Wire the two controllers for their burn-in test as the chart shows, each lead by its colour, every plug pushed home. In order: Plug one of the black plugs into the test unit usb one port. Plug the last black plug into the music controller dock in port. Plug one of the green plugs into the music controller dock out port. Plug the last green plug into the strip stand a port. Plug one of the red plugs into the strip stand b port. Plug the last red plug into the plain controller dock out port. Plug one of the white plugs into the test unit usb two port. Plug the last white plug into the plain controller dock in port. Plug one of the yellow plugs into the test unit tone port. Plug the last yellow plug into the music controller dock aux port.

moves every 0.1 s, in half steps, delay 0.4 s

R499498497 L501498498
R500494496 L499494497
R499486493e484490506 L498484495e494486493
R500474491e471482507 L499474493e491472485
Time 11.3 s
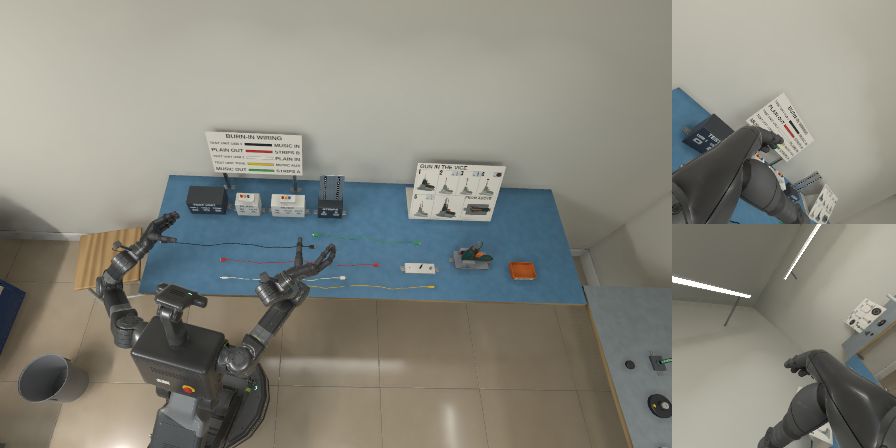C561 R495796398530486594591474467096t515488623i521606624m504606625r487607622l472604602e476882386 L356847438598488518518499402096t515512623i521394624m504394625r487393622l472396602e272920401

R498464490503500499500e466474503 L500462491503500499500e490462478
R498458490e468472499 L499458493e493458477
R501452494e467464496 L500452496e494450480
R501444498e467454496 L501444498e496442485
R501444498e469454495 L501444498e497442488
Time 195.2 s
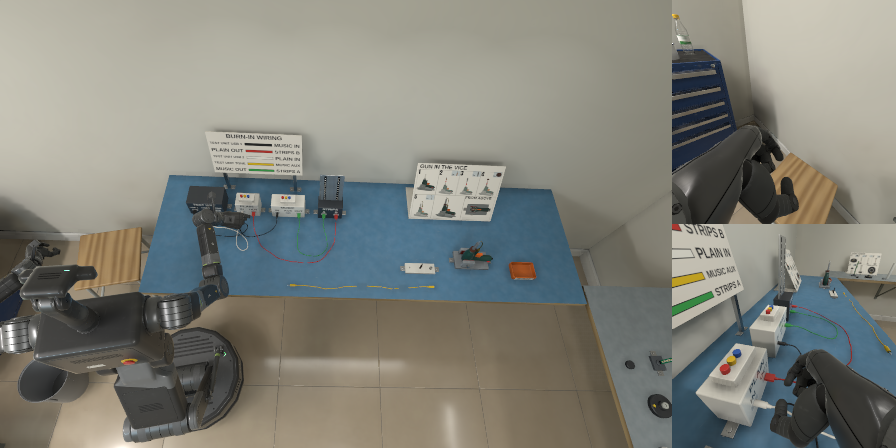C561 R405905486506582557599500489010t517529607i518565608m506544574r490540566l478539560e395885388 L222886431526577559592500460014t517473606i517433608m507456574r490459566l479461559e196837324

hold
hold
R527502473
R551506448500498500500
R567508438502486501500
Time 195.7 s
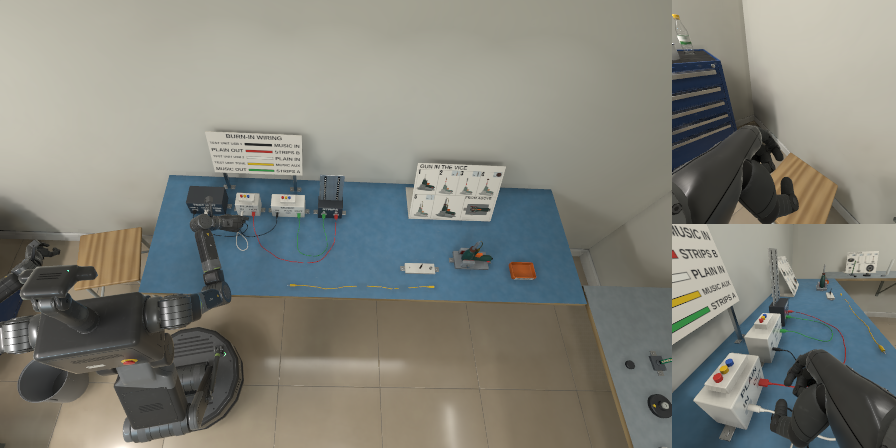C561 R405902482507579561599500489010t517529607i518565608m506544574r490540566l479539560e397888383 L222886431526577559592500460014t517473606i517433608m507456574r490459566l479461559e196837324

R566506439504474502500e582510412
R565506441502466501500
R562506444502462501500
R559506445504460502500
R559506445504460500500e593460397
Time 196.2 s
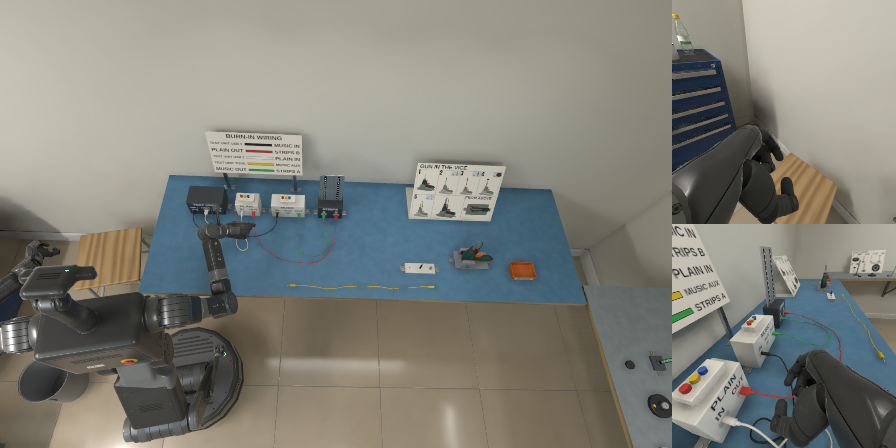C561 R415903473503578562600500495010t517529607i518565608m506544574r490540566l479539560e404890374 L222886431526577559592500460014t517473606i517433608m507456574r490459566l479461559e196837324

R558506447504460500500e594444401
R557506449502460501500
R557504449502460501500
R557506449504460502500
R558506447504460502500
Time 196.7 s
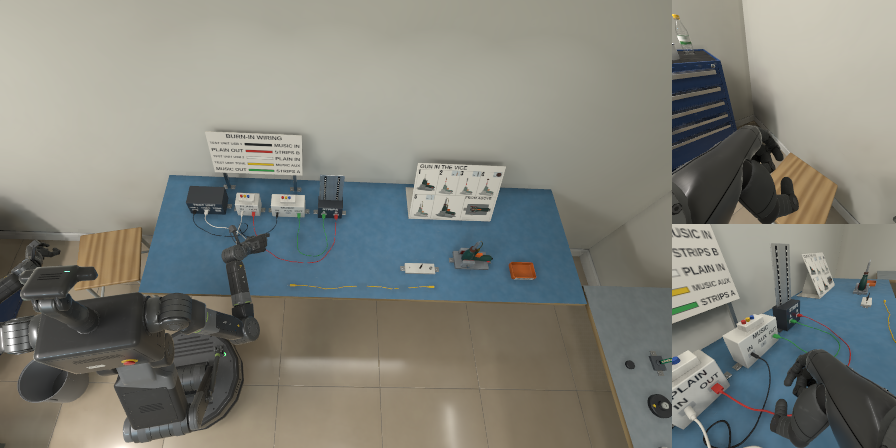C561 R430905458481577561595500530010t517529607i518565608m506544574r490540566l479539560e428886347 L223886430526577559592500460014t517473606i517433608m507456574r490459566l479461559e196837324

R557506449503460499500
R553504453501464498500
R549504458499466497500
R536504468498472499500e547386518
R522504479498480499500e522436514
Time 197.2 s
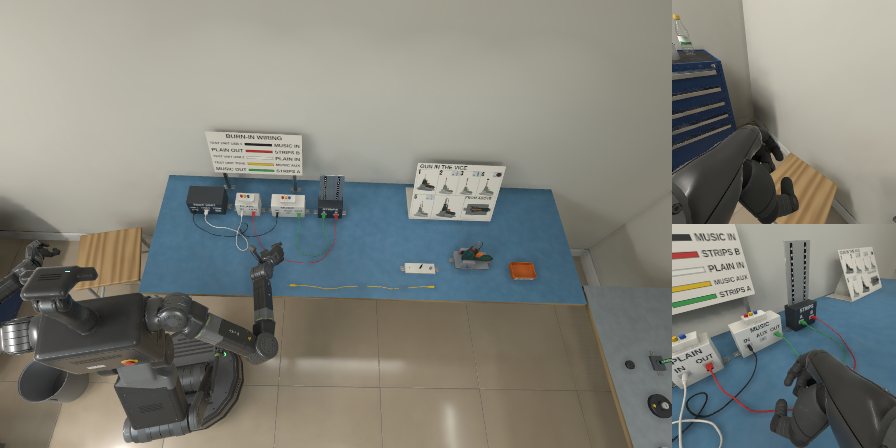C561 R443906445461575553581500559010t517529607i518565608m506544574r490540566l479539560e449864326 L223885430526576559592500460014t517473606i517433608m507456574r490459566l479461559e196837324

R520502485498490499500e507474503
R519502487499490497500e502492496
R515502485499490497500e498502490
R515498487499488497500e490520483
R514500489498488499500e483538475
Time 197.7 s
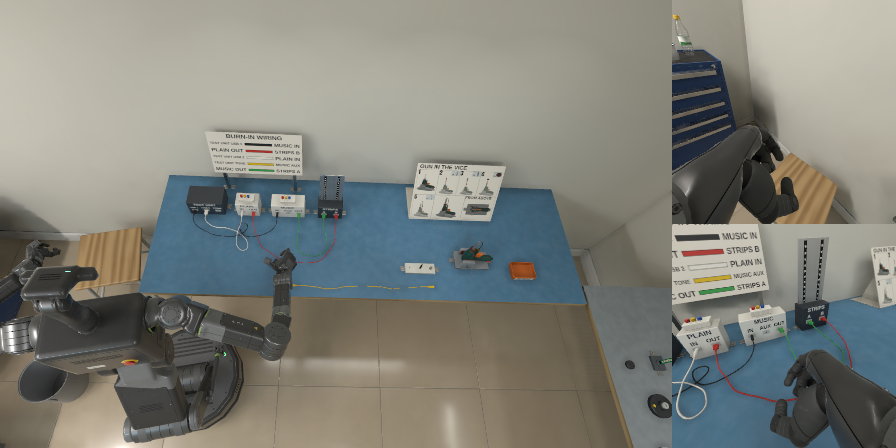C561 R454907434449576540561498579010t517529607i518565608m506544574r490540566l479539560e463836327 L223885430526577559592500460014t517473606i517433608m507456574r490459566l479461559e196837324

R521502481498482499500
R537508466497472497500
R548512456498464495500
R552516451498460495500
R551518453498458495500
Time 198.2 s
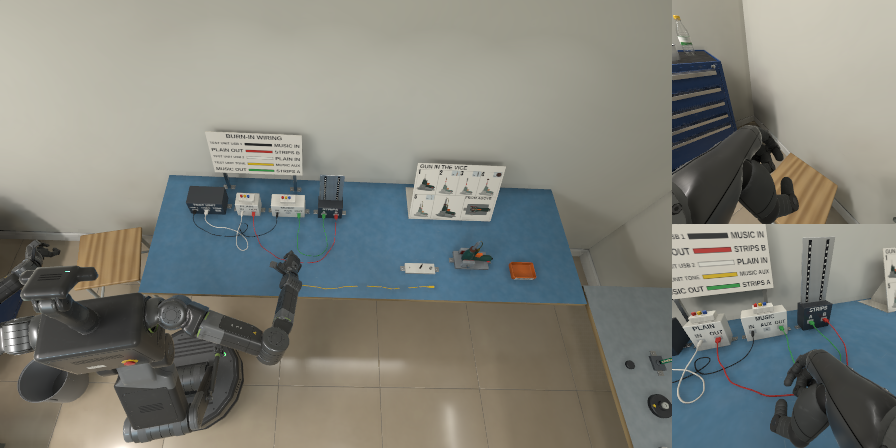C561 R458908430448577535554498584010t517529607i518565608m506544574r490540566l479539560e461838323 L223885430525577559592500460014t517473606i517433608m507456574r490459566l479461559e196837324

R551520454497458497500
R547522457497460497500
R544522460498464495500
R530518472498474495500
R515508487
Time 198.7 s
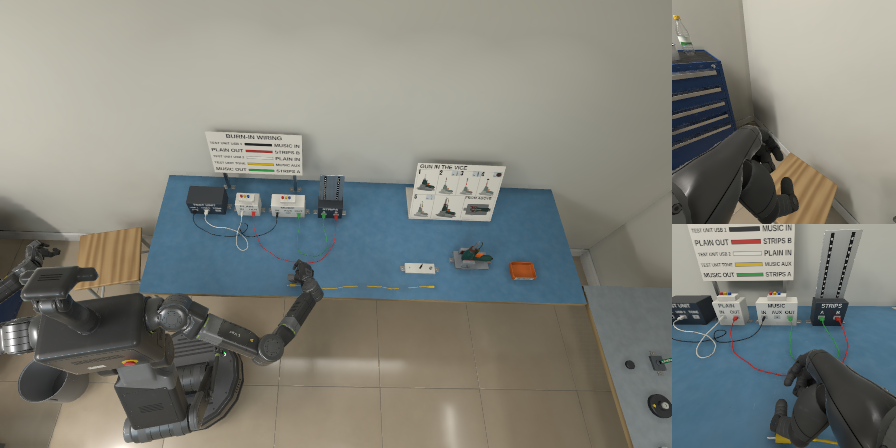C561 R471912417442580515523498597010t517529607i518565608m506544574r490540566l479539560e456852323 L223885430526577559592500460014t517473606i517433608m507456574r490459566l479461559e196837324

R502500496498496499500
hold
hold
R479518504499500493500
R461538505499500488500
